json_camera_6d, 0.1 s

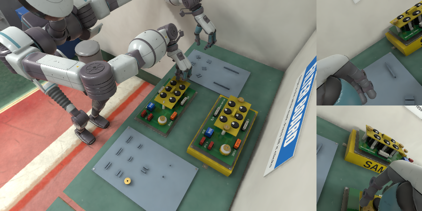R 129 -153 1131, 0 61 79, 60 63 -49, 0, tips 7 46 153, 37 73 155, 9 55 88. L 256 -352 1178, -1 59 80, -84 -44 32, 29, tips 22 -33 153, 34 -82 155, 9 -83 154. Base. Camera 1721, 2 -58 -81
{"right": {"position": [0.129, -0.153, 1.131], "rotation": [0.801, -0.471, 0.369, 0.598, 0.634, -0.490], "gripper": 0.000, "thumb": [0.007, 0.046, 0.153], "index": [0.037, 0.073, 0.155], "middle": [0.009, 0.055, 0.088]}, "left": {"position": [0.256, -0.352, 1.178], "rotation": [-0.541, 0.673, -0.503, -0.841, -0.440, 0.315], "gripper": 0.029, "thumb": [0.022, -0.033, 0.153], "index": [0.034, -0.082, 0.155], "middle": [0.009, -0.083, 0.154]}, "base": [0.000, 0.000, 0.000]}

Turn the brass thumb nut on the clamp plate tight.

{"right": {"position": [0.129, -0.153, 1.132], "rotation": [0.801, -0.471, 0.369, 0.598, 0.634, -0.490], "gripper": 0.000, "thumb": [0.021, 0.055, 0.150], "index": [0.031, 0.064, 0.150], "middle": [0.009, 0.055, 0.088]}, "left": {"position": [0.256, -0.352, 1.178], "rotation": [-0.541, 0.673, -0.503, -0.841, -0.440, 0.315], "gripper": 0.029, "thumb": [0.022, -0.033, 0.153], "index": [0.034, -0.082, 0.155], "middle": [0.009, -0.082, 0.154]}, "base": [0.000, 0.000, 0.000]}
